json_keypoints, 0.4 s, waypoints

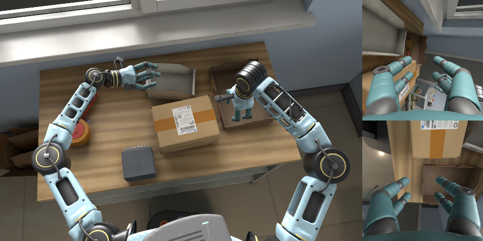R 532 -126 247, 0 0 -100, 95 31 0, 50, tips 18 -33 131, 19 33 131, -19 33 131, -19 -33 131. L 654 180 216, 37 -86 -36, 17 -32 93, 40, tips 19 28 131, 19 -28 131, -19 -28 131, -19 28 131. Base. Camera 123 34 1156, 36 3 -93, 9 -100 0
{"right": {"points": [532.0, -126.6, 367.1, 498.4, -137.5, 247.2, 565.2, -115.4, 247.1], "thumb": [18.2, -33.1, 130.9], "index": [18.6, 33.4, 131.0], "middle": [-18.6, 33.2, 131.2], "ring": [-18.6, -33.5, 131.0]}, "left": {"points": [609.2, 282.7, 259.0, 658.9, 170.5, 243.7, 648.6, 189.4, 188.1], "thumb": [18.6, 27.8, 131.0], "index": [18.6, -28.0, 131.0], "middle": [-18.6, -27.7, 130.9], "ring": [-18.6, 28.2, 131.4]}, "base": [0.0, 0.0, 0.000]}

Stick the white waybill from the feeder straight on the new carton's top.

{"done": true}
